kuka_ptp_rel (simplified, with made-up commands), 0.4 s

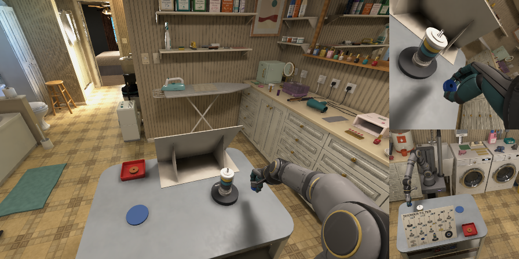R joints 94 18 65 116 -3 22 -25, 447 -208 977, 0 0 -100, 99 -16 0, 23, tips 12 22 104, 17 58 105, 3 56 104. Torso joints 541. Base. Camera 27 139 1537, 84 -19 -51, -22 -98 0

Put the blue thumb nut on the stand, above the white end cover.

PTP_REL {A1 -13.44, A2 -3.22, A3 -3.59, A4 -7.95, A5 -4.01, A6 6.84, A7 12.05}
GRIP(7.8)
SET_index({index_x 0.5, index_y -1.3, index_z -0.8})
